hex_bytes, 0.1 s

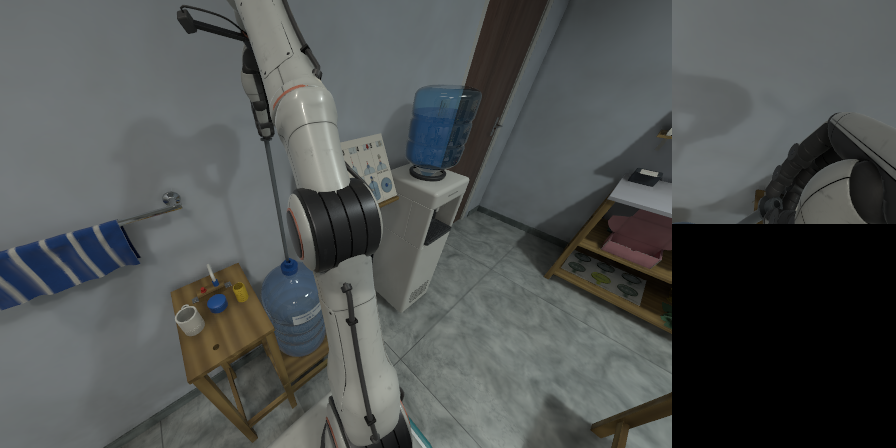R -187 155 632, 1 100 0, -26 0 96, 6, tips 22 52 177, 34 82 178, 9 75 178, -15 61 79, -31 59 72. Base. Camera 698, 0 60 80, 100 0 0

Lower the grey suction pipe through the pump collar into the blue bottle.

8107F7805800800800FFF800800800800800800800800800800800800800800800800800800
